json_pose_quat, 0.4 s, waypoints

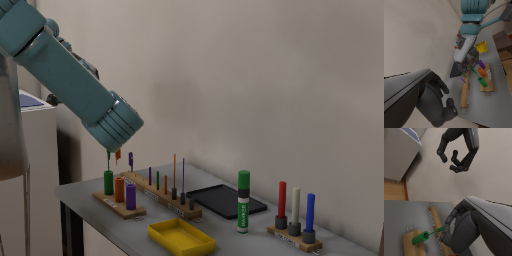R 404 69 933, 15 0 -99, 80 58 12, 0, tips 18 36 106, 19 53 108, 7 45 65. L 412 215 1007, 7 -8 -99, -66 75 -11, 5, tips 18 -32 106, 18 -61 108, 6 -43 74. Base. Camera -284 -1341 1384, 54 80 -26, 83 -55 1
{"right": {"position": [0.404, 0.069, 0.933], "rotation": [0.067, 0.455, 0.887, 0.032], "gripper": 0.000, "thumb": [0.018, 0.036, 0.106], "index": [0.019, 0.053, 0.108], "middle": [0.007, 0.045, 0.065]}, "left": {"position": [0.412, 0.215, 1.007], "rotation": [0.020, -0.353, 0.934, -0.050], "gripper": 0.005, "thumb": [0.018, -0.032, 0.106], "index": [0.018, -0.061, 0.108], "middle": [0.006, -0.043, 0.074]}, "base": [0.000, 0.000, 0.000]}

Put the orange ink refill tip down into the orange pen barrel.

{"right": {"position": [0.404, 0.069, 0.935], "gripper": 0.006, "thumb": [0.018, 0.032, 0.106], "index": [0.018, 0.061, 0.108], "middle": [0.007, 0.044, 0.069]}, "left": {"position": [0.413, 0.215, 1.007], "rotation": [0.021, -0.357, 0.933, -0.050], "middle": [0.006, -0.043, 0.075]}, "base": [0.000, 0.001, 0.000]}
